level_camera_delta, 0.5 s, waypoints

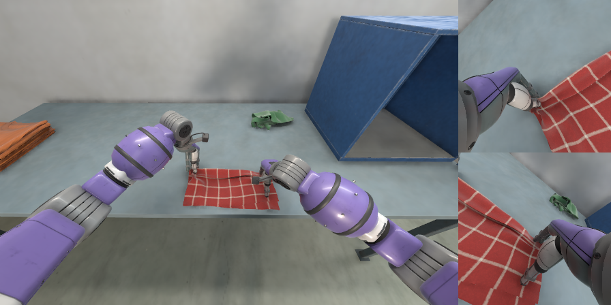R 135 491 335, 0 100 1, 0 -1 100, 86, tips 14 -5 125, 21 93 128, 4 99 126, -13 94 121. L -135 475 380, 0 91 -41, 0 -41 -91, 0, tips 17 -43 124, 21 -54 127, 4 -46 125, -13 -47 122. Base. Head 0 45. Camera 1306, 0 71 71, 100 0 0

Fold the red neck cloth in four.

R501470501498500501510t501496499i501510498m500504500r500508500 L500505508505501500531t498525501i499480499m500473502r500476500
